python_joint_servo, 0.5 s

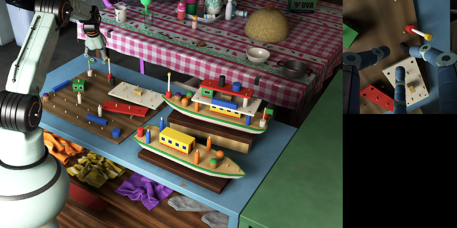R joints -21 45 71 -7 45 72, 640 231 147, 25 4 -97, 66 -74 14, 35, tips 0 -26 146, 22 12 147, -22 13 147. Torso joints 310. Base. Camera -726 -1010 1124, 70 43 -57, 54 -84 3
arm.servo_j([-0.364, 0.785, 1.231, -0.118, 0.790, 1.260])
arm.gripper.move(0.035)
arm.move_thumb(0.000, -0.026, 0.146)
arm.move_index(0.022, 0.012, 0.147)
arm.move_middle(-0.022, 0.013, 0.147)
torso.move(0.310)
base.move(0.000, 0.000, 0.000)

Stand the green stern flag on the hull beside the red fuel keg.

arm.servo_j([-0.475, 1.022, 0.842, -0.163, 0.915, 1.418])
arm.gripper.move(0.036)
arm.move_index(0.023, 0.012, 0.147)
arm.move_middle(-0.022, 0.014, 0.147)
